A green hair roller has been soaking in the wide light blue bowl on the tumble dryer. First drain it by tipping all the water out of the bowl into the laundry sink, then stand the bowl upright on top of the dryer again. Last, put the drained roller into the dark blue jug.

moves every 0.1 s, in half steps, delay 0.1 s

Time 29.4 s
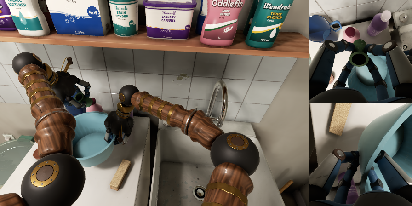C541 R452673382466594496426476563004t500488677i511500678m500511678r489499678e549593310 L414632413524585547584458534043t500528679i533499679m500466678r470500679e452586289

R446532511t504512493 L427516573509498504500
R452540509t504513493 L427520573510498502500
R463548507500502500500t504513493e457530516 L429524571510498502500e422518551
R472550505t504513493e462530513 L432528568511498505500e422518549
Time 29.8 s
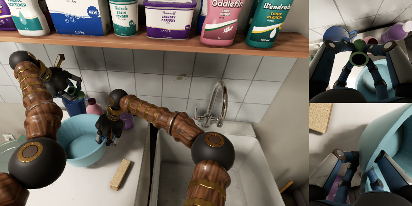C541 R440682385466594495426476563004t500488678i511500678m501511678r489499678e539599315 L398636430521583551585459533043t500528679i533499679m500466678r470500679e436590302

R482548500t504512492e476534504 L438526559509498504500
R490544498501500502500t504512492e480534505 L447526547508498502500t499491496i490499496r509499496
R494534499t504512492 L461522534508498502500
R497524497t504512493 L471518524
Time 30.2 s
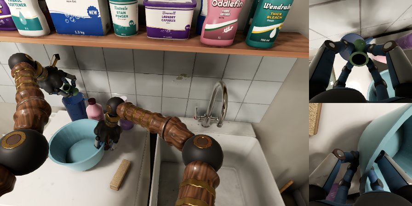C541 R437694386466594495426477563004t500488677i511500678m501511678r489499678e534605317 L384643445518581556586459532043t500528679i533499679m500466678r470500679e419594311

R499516498t504513493 L477512517506500501500
R499516498t504513493 L481512512
R499514498t504513493 L483512510504498501500
R499510496t504513492 L485510509
